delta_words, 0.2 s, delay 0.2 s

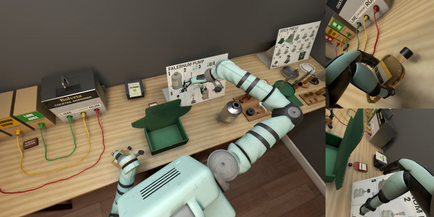R 190 649 502, -1 100 0, -95 0 31, 81, tips 13 -10 103, 18 89 104, 3 90 105. L -186 884 199, 0 100 0, 85 0 -53, 55, tips 13 -6 105, 18 -73 105, 4 -73 105. Base. Camera 1797, 4 86 51, 100 -5 0

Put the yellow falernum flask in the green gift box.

R right 0 tipaway 0t500500500i500500500m500500500 L left 1 up 10 away 10 cw 17 close 15t501477497i500515499m500509499
